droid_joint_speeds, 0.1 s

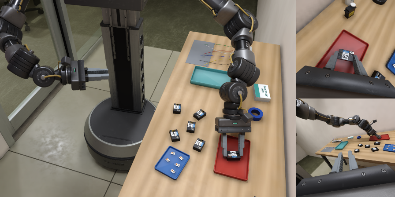R joints 55 12 -66 76 -54 36 -142, 448 111 193, -43 89 -14, 90 42 -10, 17. L joints 18 59 -25 79 -35 -29 -100, 572 597 23, 61 15 -78, 24 -97 0, 44. Torso joints 786. Camera 1172 436 803, -71 -16 -69, -22 98 -1

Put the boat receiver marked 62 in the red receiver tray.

[0.00, 0.00, 0.00, -0.01, 0.00, 0.00, 0.00, 0.85, 0.01, -0.02, -0.01, -0.02, 0.02, 0.00, -0.02, 0.69, 0.002]
